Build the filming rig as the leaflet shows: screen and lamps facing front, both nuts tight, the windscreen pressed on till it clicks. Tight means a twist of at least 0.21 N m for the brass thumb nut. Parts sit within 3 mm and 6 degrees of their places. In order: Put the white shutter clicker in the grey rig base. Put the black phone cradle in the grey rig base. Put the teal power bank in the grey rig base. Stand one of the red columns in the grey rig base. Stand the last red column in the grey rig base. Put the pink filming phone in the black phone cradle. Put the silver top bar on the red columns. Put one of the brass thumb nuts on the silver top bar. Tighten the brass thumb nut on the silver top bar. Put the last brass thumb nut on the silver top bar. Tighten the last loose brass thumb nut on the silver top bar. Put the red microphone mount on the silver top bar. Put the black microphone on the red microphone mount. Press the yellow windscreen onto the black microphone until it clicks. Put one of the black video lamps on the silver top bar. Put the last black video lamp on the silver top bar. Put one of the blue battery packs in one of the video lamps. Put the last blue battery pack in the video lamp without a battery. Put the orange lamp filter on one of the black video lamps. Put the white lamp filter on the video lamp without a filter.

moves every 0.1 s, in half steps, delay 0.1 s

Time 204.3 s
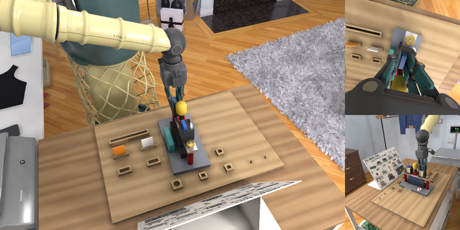C547 R495673433500600500597500525019e389569401

R497456500e483486505
R486432494500510500500e467474508
R470424484500524500500e447464512
R441450470500548500500e427468511
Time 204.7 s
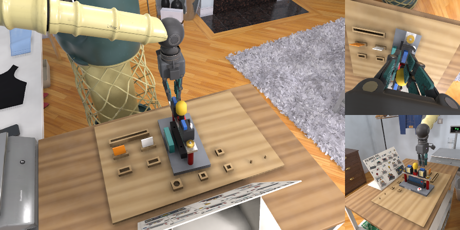C547 R492660431501600500599499517019e381563403

R415492458500568500500e409482506
R402532450501578501500e406498500
R401556449501580501500e411510499
R404570452500578500500e418518498
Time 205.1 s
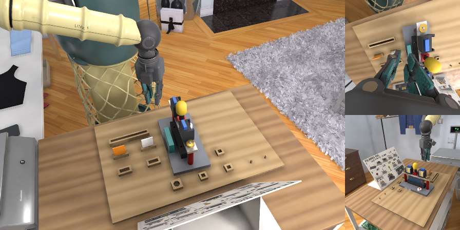C547 R473664421501600500593500463019e362562403

R408576454500574500500e425522497
R412582455500570500500e435528496
R416586457499568501500e442534495
R420588461500564503500e449536494
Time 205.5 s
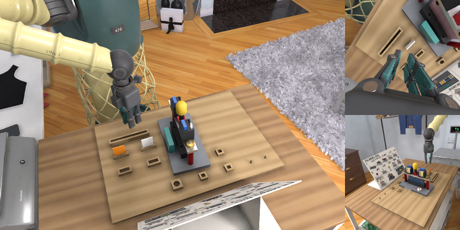C547 R455680412501600500566500425019e350566403

R430584466499558501500e456536493
R452568476499540501500
R472550487500522500500
R489526497500510500500
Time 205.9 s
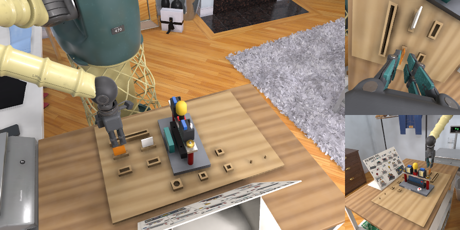C547 R442696406501600500535500406019e340574401

hold
R501498501
hold
R501502499
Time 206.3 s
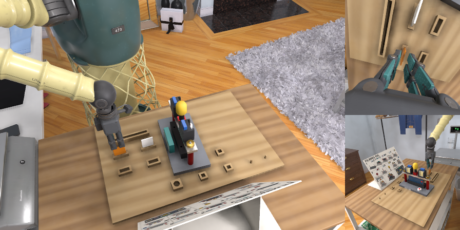C547 R441698406501600500532500405019e340575401

R500512500
R500522500499500501500
R501526501
R501522501
